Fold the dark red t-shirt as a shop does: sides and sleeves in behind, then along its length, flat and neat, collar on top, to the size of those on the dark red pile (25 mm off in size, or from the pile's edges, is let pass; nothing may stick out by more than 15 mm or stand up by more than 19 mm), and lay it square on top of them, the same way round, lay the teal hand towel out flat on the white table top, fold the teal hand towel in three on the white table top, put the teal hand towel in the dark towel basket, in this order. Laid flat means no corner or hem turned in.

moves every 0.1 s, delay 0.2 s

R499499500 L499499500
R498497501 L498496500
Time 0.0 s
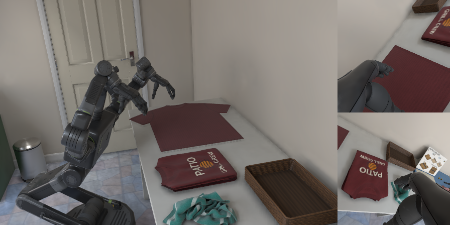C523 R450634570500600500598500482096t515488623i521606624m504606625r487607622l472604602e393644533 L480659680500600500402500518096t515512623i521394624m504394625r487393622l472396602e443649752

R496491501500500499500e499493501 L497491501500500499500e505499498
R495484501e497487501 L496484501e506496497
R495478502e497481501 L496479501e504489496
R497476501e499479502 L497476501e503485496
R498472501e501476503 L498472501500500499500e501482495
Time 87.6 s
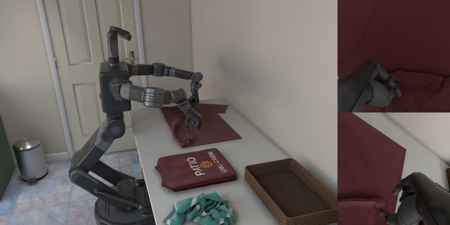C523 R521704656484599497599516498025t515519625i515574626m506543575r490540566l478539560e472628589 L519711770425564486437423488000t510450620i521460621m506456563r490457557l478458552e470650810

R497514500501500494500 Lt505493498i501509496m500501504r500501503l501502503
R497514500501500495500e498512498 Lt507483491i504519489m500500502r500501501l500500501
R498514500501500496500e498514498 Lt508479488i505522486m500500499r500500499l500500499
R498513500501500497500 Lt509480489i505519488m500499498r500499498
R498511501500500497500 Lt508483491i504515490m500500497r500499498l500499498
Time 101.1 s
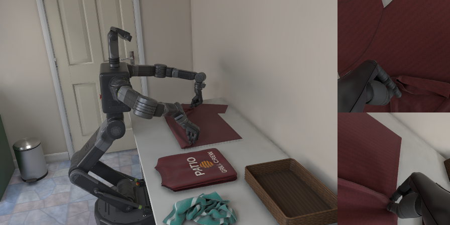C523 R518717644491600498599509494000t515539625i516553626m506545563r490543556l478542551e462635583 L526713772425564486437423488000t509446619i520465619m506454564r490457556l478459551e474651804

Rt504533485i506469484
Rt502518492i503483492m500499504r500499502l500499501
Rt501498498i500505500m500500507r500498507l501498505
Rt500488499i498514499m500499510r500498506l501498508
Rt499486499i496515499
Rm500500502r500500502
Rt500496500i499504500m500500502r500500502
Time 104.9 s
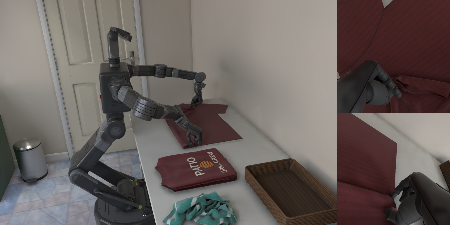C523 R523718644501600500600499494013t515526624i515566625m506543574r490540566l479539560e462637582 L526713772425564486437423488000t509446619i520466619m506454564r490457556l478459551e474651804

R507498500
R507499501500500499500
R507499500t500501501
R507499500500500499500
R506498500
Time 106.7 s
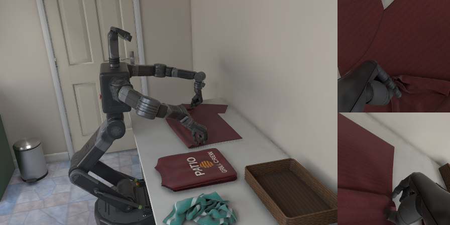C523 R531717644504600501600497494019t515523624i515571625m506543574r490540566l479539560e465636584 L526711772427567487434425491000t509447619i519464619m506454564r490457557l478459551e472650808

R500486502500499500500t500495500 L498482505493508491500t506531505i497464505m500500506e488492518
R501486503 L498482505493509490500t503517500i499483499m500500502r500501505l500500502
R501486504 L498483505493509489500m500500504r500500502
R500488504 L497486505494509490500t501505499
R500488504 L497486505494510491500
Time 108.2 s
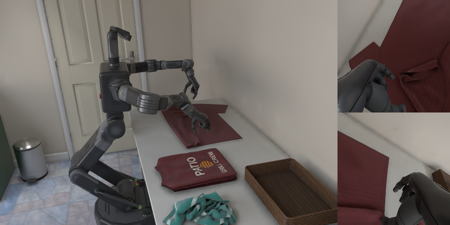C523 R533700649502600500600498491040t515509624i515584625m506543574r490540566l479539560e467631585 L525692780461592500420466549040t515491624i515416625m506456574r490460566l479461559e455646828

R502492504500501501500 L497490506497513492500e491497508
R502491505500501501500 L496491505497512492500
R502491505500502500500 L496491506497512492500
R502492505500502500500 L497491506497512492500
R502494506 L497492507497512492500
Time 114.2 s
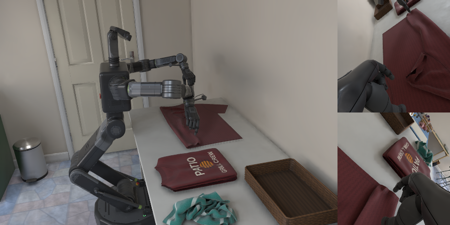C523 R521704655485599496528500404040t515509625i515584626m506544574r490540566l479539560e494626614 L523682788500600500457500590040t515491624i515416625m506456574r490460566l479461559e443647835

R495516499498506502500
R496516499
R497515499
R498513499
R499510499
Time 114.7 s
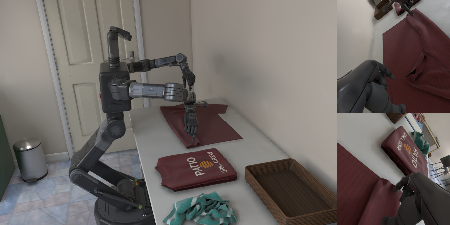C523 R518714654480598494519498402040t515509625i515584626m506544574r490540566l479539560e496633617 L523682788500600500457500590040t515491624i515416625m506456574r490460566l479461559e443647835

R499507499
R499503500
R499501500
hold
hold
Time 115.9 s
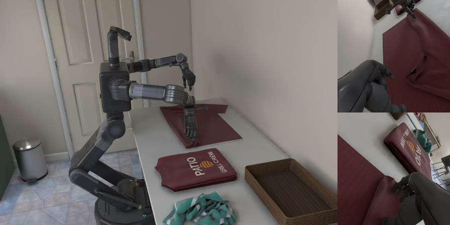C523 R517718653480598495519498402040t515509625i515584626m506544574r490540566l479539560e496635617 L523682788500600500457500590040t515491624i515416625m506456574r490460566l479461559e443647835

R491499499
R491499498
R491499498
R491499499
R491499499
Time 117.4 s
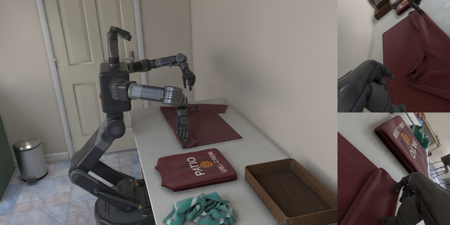C523 R506717652480598494519498402040t515509625i515584626m506544574r490540566l479539560e494635613 L523682788500600500457500590040t515491624i515416625m506456574r490460566l479461559e443647835

hold
R499496500 L500498499500498500500
R500492500500499500500 L501497498500495500500
R501487500501497499500 L503497497500492500500
R501484500502495498500 L504496496500489500500
R502481500502494498500 L505495496500486499500
R503479500502494498500e495486494 L506495496500484499500
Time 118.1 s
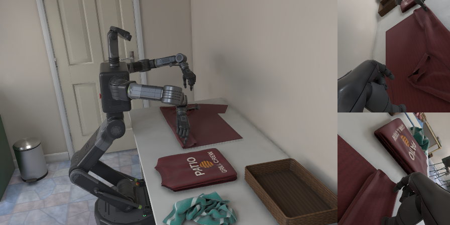C523 R507713652481598495523500403040t515509625i515584626m506544574r490540566l479539560e493633611 L524682787500600500447500585040t515491624i515416625m506456574r490460566l479461559e443647836

R505479501502494497500e495486494 L506496495500483500500
R506480501502494498500e495488494 L507496495500484500500
R506482501502492498500e495490495 L507497496500485500500
R507483501502489498500 L507496497500486499500e501495500
R507485501501486498500 L506497497500488499500e501495500
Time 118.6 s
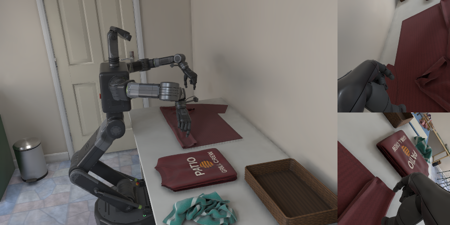C523 R510703653485599497534502406040t515509625i515584626m506544574r490540566l479539560e490626608 L528680785500600500425500566040t515491624i515416625m506456574r490460566l479461559e443646836

R508485501501485498500 L506497497499489499500
R509485501501484498500 L507498496499490499500
R511485501501484497500 L507497497500490498500
R512486501501483497500 L507497497500490498500
R512486501501483498500 L507497497500490499500
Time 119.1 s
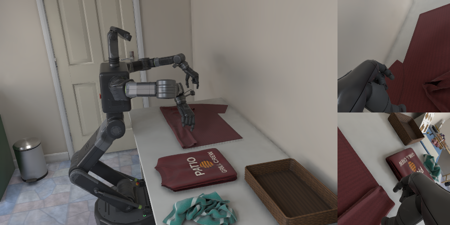C523 R514696653489599496556502417040t515509625i515584626m506544574r490540566l479539560e487623605 L532679784502600499414502551040t515491624i515416625m506456574r490460566l479461559e444644836

R513486501501484498500 L507497497500490499500
R514487501501484497500 L507497497500489499500
R516487501501484497500 L507497498500489499500
R517487500501484498500 L507498498500490499500
R518487500501484498500 L507498498500490499500
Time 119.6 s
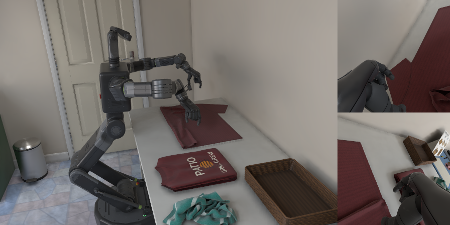C523 R522690654495600495578501438040t515509625i515584626m506544574r490540566l479539560e483620600 L536678783504600500406504534040t515491624i515416625m506456574r490460566l479461559e447644834

R518488501501483497500 L507498498500490499500
R519489501501483497500 L508498498500490498500
R520489501501484497500e491499492 L508498498500490498500
R522489501501484498500e493497495 L508498498500490499500
R522490501501484498500 L507498499500490499500
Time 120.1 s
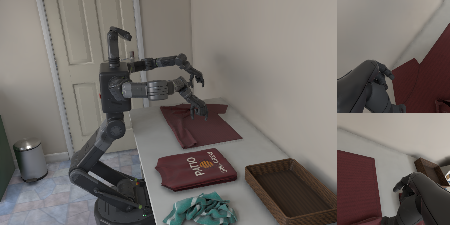C523 R533683655501600496594498467040t515509625i515584626m506544574r490540566l479539560e477620594 L541678782506600500401506514040t515491624i515416625m506456574r490460566l479461559e451644831

R523492501501484498500 L507499499500490499500
R524492501501483497500 L508498499500489499500
R525493501501483497500 L508498499499489499500
R525493501501484497500 L508498499499490499500
R524494501501486498500 L507498500500491498500
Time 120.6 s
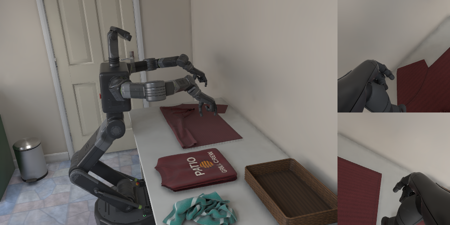C523 R545680656505600498600495493040t515509625i515584626m506544574r490540566l479539560e475620593 L545677781507600501400507497040t515491624i515416625m506456574r490460566l479461559e455644828

R521495501501487498500 L506499500500492499500e507497494
R516497501501490498500 L504499500500494499500
R510497501501493498500 L502499500500496499500
R505498501
hold
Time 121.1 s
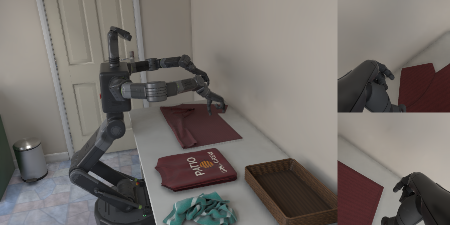C523 R557678657508600501598492517040t515509625i515584626m506544574r490540566l479539560e476621593 L549677781509600501402509482040t515491624i515416625m506456574r490460566l479461559e459643825

L499499501
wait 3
Lt500501500i500499500m500500501
Lt500505501i501493501m500499512r500500503l500500501
Lt500513501i503489501m499489533r499499524l502503512
Lt500517499i505483499m498461546r496473551l499489539
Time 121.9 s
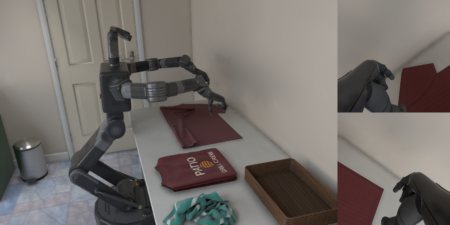C523 R558678657509600502598491517040t515509625i515584626m506544574r490540566l479539560e476621593 L549677781509600501402509482041t515491624i515415625m506456575r490460566l479461559e459644825

Lt500516498i505488499m498441537r497445551l495458547
Li503491498m499449518r498441530l491438531
Li501496499m500476503r500458506l494449506
Lm500491499r501481498l499474495
Lr500491498l500490496
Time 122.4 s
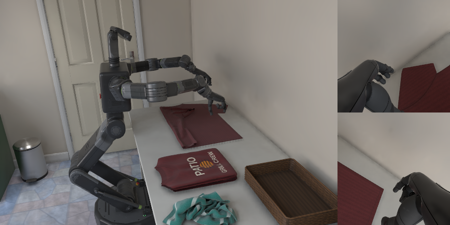C523 R558678657508600502598491517040t515509625i515584626m506544574r490540566l479539560e476621593 L549677781509600501402509482096t515512623i521397625m504397626r487402623l472408608e459644825

hold
Ri500501500 Ll500496498
Rt500496500i501505500m499500507r500500503
Rt500489501i503510501m498510530r500497518l501497510 Ll500498499
Rt500483499i505517499m498538547r498518546l500505533
Rt500483498i505516498m498560541r497556552l496534547
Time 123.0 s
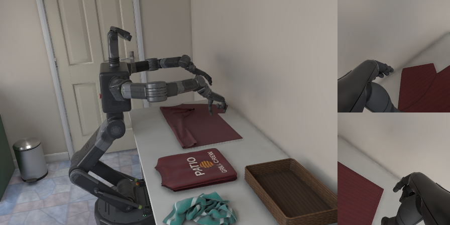C523 R558678657509600502598491517041t515508625i515586626m506543576r490540567l479539560e476621593 L549677781509600501402509482096t515512623i521395624m504394625r487393621l472396603e459644825

Ri503511498m499553520r498562536l491563533
Rm500524503r500545510l492556511
Rm500510499r500520498l497533494
Rr500510498l501512494
hold
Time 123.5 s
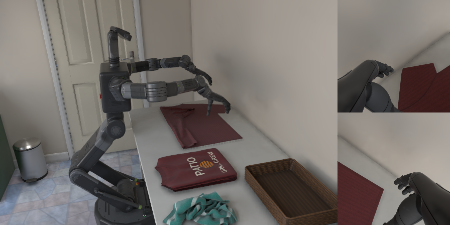C523 R558678657508600502598491517096t515488623i521606624m504602625r488599623l471597606e476621593 L549677781509600501402509482096t515512623i521395624m504394625r487393621l472396602e459644825

R499500500l500505497 L499501500e502505498
R499507501e502520498 L500508500500500501500e503524496
R499517501500500501500e504540496 L500518500e506544494
R499526500e504552495 L500526500e506555493
R500527500e504551496 L500527500e505555493
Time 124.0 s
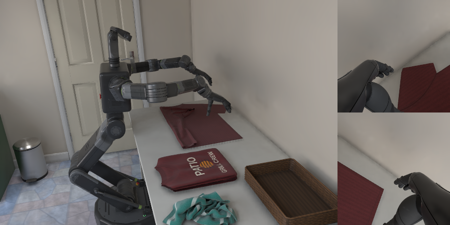C523 R557680657508600502598491517096t515488623i521606624m504606625r488607622l473602604e477629593 L549680781508600501402508482096t515512623i521395624m504394625r487393621l472396602e460653824

R499525500e503548497 L499525501e505551492
R498520500e503543498 L498520500e505546492
R498513500e503539498 L497513500e507541491
R499503500e503530499 L498503500e508531491
R499498500500500499500e502516500 Le505516494
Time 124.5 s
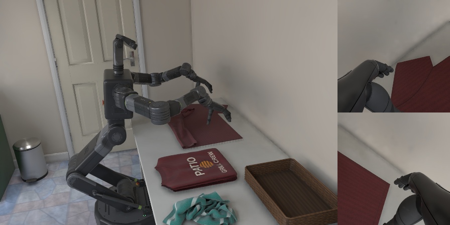C523 R557694657507600502598492517096t515488623i521606624m504606625r488607622l473602604e478653591 L549693781508600501402508482096t515512623i521395624m504394625r487393621l472396602e463679820

L499496500500500499500
hold
hold
hold
L500501501
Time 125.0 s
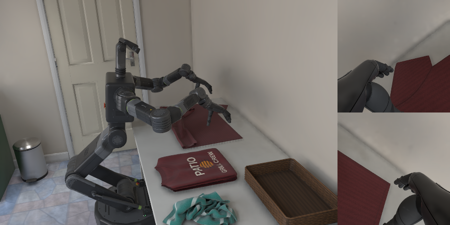C523 R557693657509600502598491517096t515488623i521606624m504606625r488607622l473602604e478657591 L549693781509600501402509482096t515512623i521395624m504394625r487393621l472396602e464683818

hold
hold
hold
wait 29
R501499501t500502500i500498500m500498500r500498500l499498501 L502499501t500493501i500502500m500502500r500502500l500501501
R504499502t500507501i500493501m500492500r500493500l499493503 L506499501t500487501i500507501m500508500r500508500l500505503
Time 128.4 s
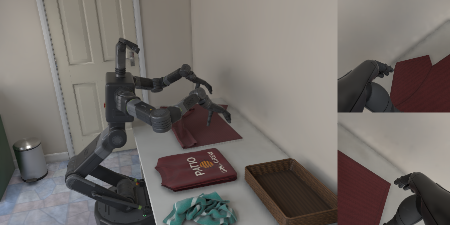C523 R558694657508600502598491517096t515488623i521606624m504606625r488607622l473602604e479657591 L549694781509600501402509482096t515512623i521395624m504394625r487393621l472396602e464683818

R509500502499500501500t500512501i500488501m500487500r500489500l500489505 L511500502500500501500t500484501i500512501m500513500r500513500l500508504
R512500503t500515501i500486501m500487500r500489500l500488503 L515501503t500486500i500514500m500513500r500513500l500508504
R515501504t500514500i500487500m500488500r500489500l500487501 L519502503500500501500t500487500i500512500m500512500r500513500l500508504
R515502503500499501500t500513500i500488500m500488500r500489500l500489500 L520503503t500487500i500511500m500512500r500513500l500508503
R515503503t500514500i500489500m500488500r500489500l500496500 L520503503t500493500i500512500m500512500r500512500l501509502
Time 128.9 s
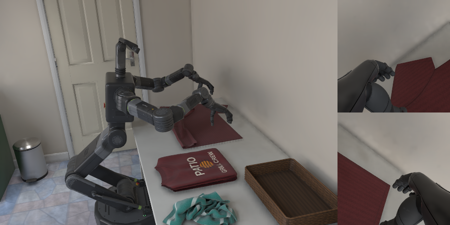C523 R562694658507600501598493517075t515502624i521591626m504593625r488595622l473587610e481657593 L555694782507600501402508482071t515494624i521410625m504408625r487407621l472404607e466682816

R515504503t500513500i500488500m500488500r500488500l500496500 L519504503500500501500t500495500i500505500m500506500r500505500l501512501
R514505503500500501500t500502500i500499500m501500500r500492500l500501500 L518506503i500505500m500505500r500505500l500505500
R514506503t501511498i500494499m500497499r500492500l500497500 L518507503i500501500m500501500l500505500
R513507503t500501500i500496500m500496500r500497500 L517508503500499500500t501490499i500506500m500503500
R513508503499500500500t500502500m500495500r500496500 L516508503500499501500t501500500i500501500m500501500
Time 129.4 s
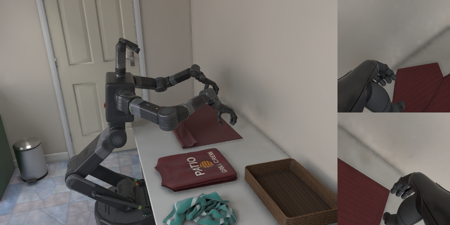C523 R571698659505600501598495518046t515518624i521578625m504580625r488577622l473578609e488659599 L567698784505600501402505482048t515484624i521422625m504421625r487421621l473418609e473679810

R512508502499500501500m500496501 L515508503500500501500t501492499i500506499m500504499l500501500
R511508503t500508499i500496499m500499500 L515508502t500504501i500499500m500501500
R510508503500500501500t500500501i501500500m500498500 L514509503500500501500
R510509503t500499500i500501500m500499500 L514510503
R510509502 L513510503
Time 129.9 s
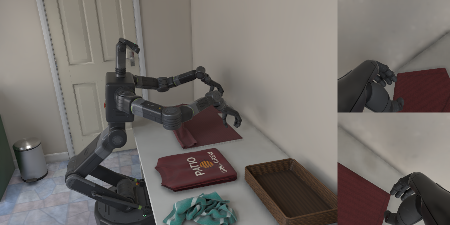C523 R577702661503600500598497519034t515524624i521571625m504574625r488574622l473576609e491660603 L575702785503600501402504482040t516480624i521425625m504424625r487422621l473420609e476678805

R509510502499500500500t500498500i500501500 L512510502500500500500
R509511502 L512511503
R509514502 L513514503
R508516501 L511517503
R505517502 L509517502
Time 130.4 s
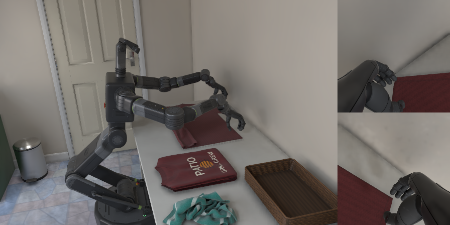C523 R583708662502600500598498519038t515520624i521573625m504573625r488574622l473576609e495662608 L582709787502600501402502482044t515483625i521424625m504423625r487422621l473420609e480676798

R502516501 L504515501
R500513501 L501512501
R499510501 L499510501
R499506501 L499508500
R499503500
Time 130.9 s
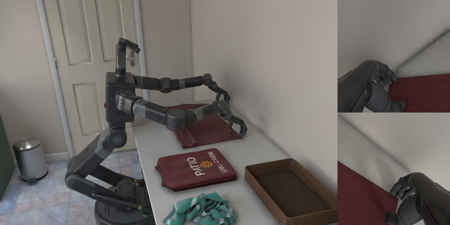C523 R585717662502600500598498519038t515520624i521573625m504573625r488574622l473576609e496666611 L586717787502600501402502482044t515483625i521424625m504423625r487422621l473420609e482676793

hold
L498499501
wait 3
R499498502 Lt500501499
L498499501
hold
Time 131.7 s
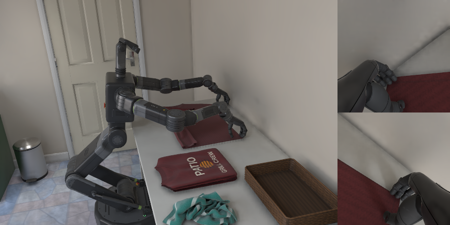C523 R585719662502600500598498519038t515520624i521573625m504573625r488574622l473576609e496667611 L586719787502600501402502482044t515483625i521424625m504423625r487422621l473420609e482677793

L498499501
hold
Lt500500501
L499500500
R499500500 L499501500
R499502500 L498502500
R499503501 L498503501
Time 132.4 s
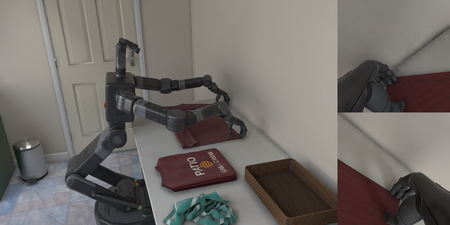C523 R585718662503600500598498519038t515520624i521573625m504573625r488574622l473576609e496667611 L585719787502600501402502482045t515483624i521424625m504423625r487422621l473420609e482677793

R499503501
R499504501 L499503501t500501500i501500500
hold
L499504501
R499503500
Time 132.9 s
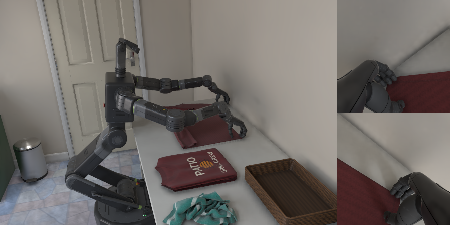C523 R585719662503600500598497519038t515520624i521573625m504573625r488574622l473576609e496667611 L585719787502600501402502482044t515483624i521423625m504423625r487422621l473420609e482677793

Lt500501500i500499500
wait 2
Rt501505500i500496500m500495500r500494500l500496500 L498503501t500496500i500505500m500505500r500505500l500504500
R497502500 L497503501
R496502500i500496500m500495500r500494500l500496500 L496503501t500496500r500505500l500504500
R496503500t500505500i500495500m500495500r500494500l500496500 L496503501t500496500i500505500m500505500r500505500l500504500
R496503500m500495500r500494500l500495500 L496504500t500496500i500505500r500505500l500504500
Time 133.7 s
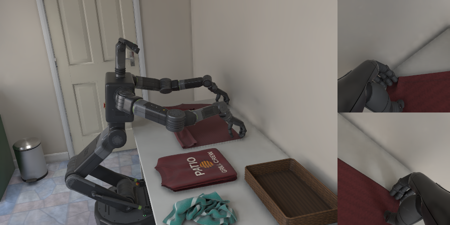C523 R585719662502600500598498519032t515522624i521570625m504569625r488568622l473573609e496667611 L585719787502600501402502482039t515481624i521427625m504428625r487426621l473424609e482677793

R496503500t500504500i500495500m500495500r500494500l500495500 L496504500t500496500i500505500m500505500r500505500l500504500
R496502500t501504500i500495500m500495500r500494500l500495500 L495503501i500505500m500505500r500505500l500504500
R496502500t501504500i500495500m500495500r500494500l500495500 L495504501t501496500i500505500m500505500r500505500l500505500
R496503499t501504500i500495500m500495500r500494500l500494500 L496504501t501497500i500505500m500505500r500505500l500505500
R496503499t501504500i500495500m500495500r500494500l500494500 L495504501t500497500i500506500m500505500r500505500l500505500
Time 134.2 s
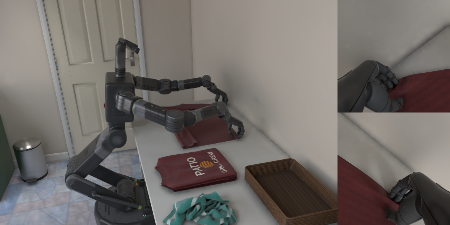C523 R583719662502600500598498519018t514528624i521562625m504561625r488559622l472565609e495667610 L583719787503600501402503482026t515476624i521434626m504435625r487435621l472431609e481679795

R496503500t500504500i500495500m500495500r500494499l500494500 L495504500t500497500i500506500m500505500r500505500l500505500
R496502500t500504500i500495500m500495500r500494499l500494500 L495504500t500497501i500506500m500505500r500505500l500506500
R496503500t500504500i500495500m500495500r500494500l500494500 Lt500497501i500506500m500505500r500505500l500506500
R496503499t501504501i500494500m500494500l500494500 L495504501t500496501i500506500m500505500r500505500l500506500
Rt500504501i500494500m500494500l500494500 L495504501t500495500i500507500m500505500r500505500l500506500
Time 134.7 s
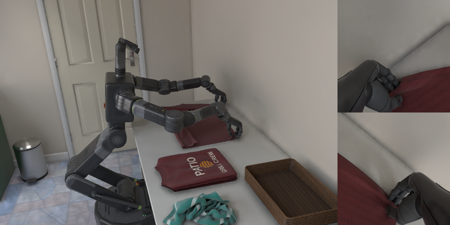C523 R582719662503600500598497519007t515533624i521556626m504554626r488550621l472556610e494667609 L582719787503600501402503482015t515471624i521441626m504442625r487442622l472438609e480680796

Rt500505500i500493498m500494499 L495504501t500494500i500507499m500505500r500505500l500506500
Rt500507499i500493498m500496499 L496504501t500494500i500508499m500505500r500505500l501506500
Rt500505499i499496499m500498499 Lt500494500m500505500r500505500l501506500
R498503500t502516495i499491497m501495497 Lt500493500m500505500r500505500
Rt503527489i498485494m501491496 Lt500492498i499505498m500503499
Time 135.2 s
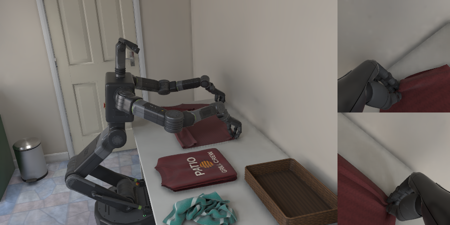C523 R581719662503600500598497519000t515536625i522550626m503550626r488547622l472550610e494667608 L581719786503600501402503482001t515465625i522449626m504449626r487449622l472448610e479681797

Rt504535484i497480491m501489494 L498505501t502479492i498512495m500506497
Lt504467486i497518492m501510495
Ri494485492 L498504501t504463483i497519491m501511495
Rt506533484i496483492m503490495 Lm501510495
Ri496482491
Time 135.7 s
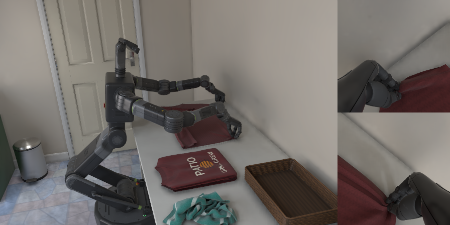C523 R581719662503600500598497519000t513538625i523548625m502549626r488547622l472549610e494667608 L581719786503600501402503482000t515464626i522450625m504452626r487453622l473451610e479681797

hold
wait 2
R498501500 L498500501
R498499500500500500500 L498496501
R498496500500500499500 L497490501499500499500
R497493500501500498500 L496483500499500498500
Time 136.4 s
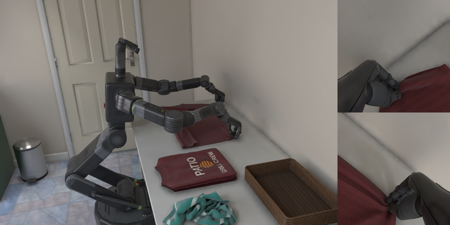C523 R581719662503600500598497519000t513539624i523549625m502549626r488547622l472549610e494667608 L581719786502600501402502482000t514463625i521449626m503452626r487453622l473451610e479681797

R496490499 L494479499500500497500
R495490499501500497500 L493476499501500497500
R495491500500500496500 L491476500501500497500
R495493500500500496500 L490477499500500497500
R496493500501500497500 L487478499500500496500
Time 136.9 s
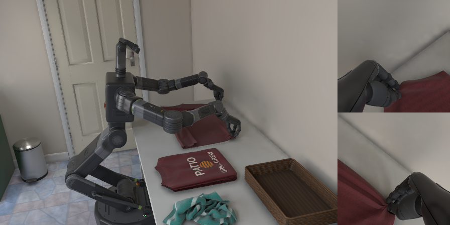C523 R580715661506600501598493519000t513539624i522549625m502549626r488547622l472549610e492666606 L579709786506600501402506482000t514463625i521449626m503453626r487453622l473451610e477681801

R496493500501500497500 L485478498500500496500
R495494500501500496500 L484479499501500496500
R494494500500500496500 L484479498501500497500
R494495500500500496500 L483482498500500497500
R494495500501500496500 L483484498500500497500
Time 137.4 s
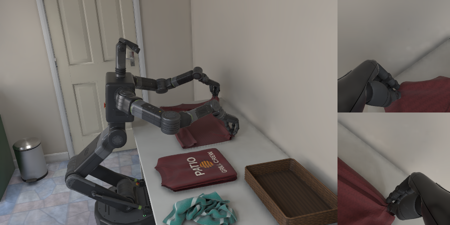C523 R578712661514599503597486518000t513539624i522549625m502549626r488547622l472549610e489666602 L571697785514599503403514482000t514463625i521449626m503453626r487453622l473451610e473681808

R494496499501500497500 L482486498500500497500
R494496500500500497500 L482485498501500496500e492499511
R494496500500500496500 L481486497501500496500
R493495500501500496500 L479487497500500497500
R493496499501500496500 L478489497500500497500
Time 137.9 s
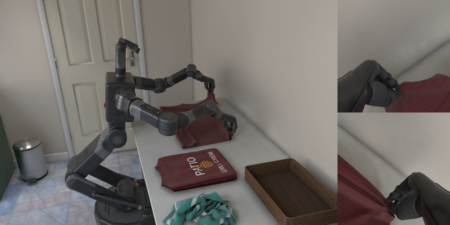C523 R576711661519598503596480518000t513539624i522549625m502549626r488547622l472549610e486666599 L564690783520598504404521482000t514462625i521449626m503453626r487453622l473451610e469682813

R493496499501500496500 L478489497500500497500
R492497499500500496500 L477489497501501497500
R492496499500500497500 L476490497501500497500
R492497500500500497500 L477492497500500497500
R493497500501500497500 L480493497500500497500
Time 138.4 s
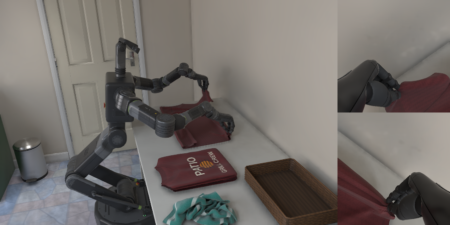C523 R573709660526596505595473518000t513539624i522549625m502549626r488547622l472549610e483666596 L553684781526596505405526482000t515462625i521449626m503453626r487453622l473451610e464683818

R494499500 L484496498
R496499499500500499500 L489497499500500499500
L494498500
hold
hold
